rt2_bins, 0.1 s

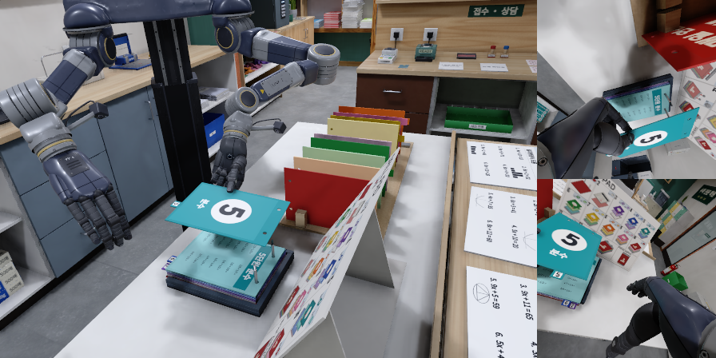R 710 -160 188, 0 0 -100, 81 58 0, 96, tips 15 -12 123, 21 106 124, 4 106 125, -13 107 122, -28 104 102. L 606 77 146, 93 -35 -9, 15 15 98, 0, tips 15 -40 123, 17 -51 125, 7 -45 63, -10 -43 56, -22 -42 51. Base. Camera 1318 5 562, -85 19 -48, 25 97 -6

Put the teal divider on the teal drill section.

0 128 128 128 128 128 128 0 128 128 128 128 128 128 128 128 128 128 128 128 128 128 128 131 124 124 128 128 128 255 128 128 128 128 128 128 128 128 128 128 128 128 128 128 128 128 128 128
